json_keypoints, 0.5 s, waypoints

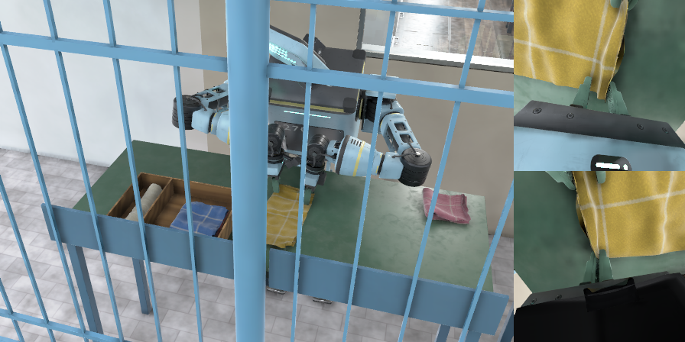R 393 -54 29, 0 8 -100, 100 0 0, 3. L 400 60 14, 3 -9 -100, -100 6 -4, 29. Base. Camera 1873 289 1170, -79 -22 -58, -27 96 0
{"right": {"points": [392.7, -63.7, 148.5, 381.9, -53.8, 28.9, 404.6, -53.8, 29.0]}, "left": {"points": [395.7, 70.5, 133.1, 374.9, 61.5, 12.7, 424.3, 58.6, 14.6]}, "base": [0.0, 0.0, 0.000]}

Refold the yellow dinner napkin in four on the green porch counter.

{"right": {"points": [393.0, -63.6, 148.5, 383.4, -53.7, 28.8, 403.4, -53.7, 28.9]}, "left": {"points": [401.1, 70.8, 130.2, 387.3, 61.3, 10.0, 423.2, 59.3, 11.4]}, "base": [-0.1, -0.2, 0.000]}
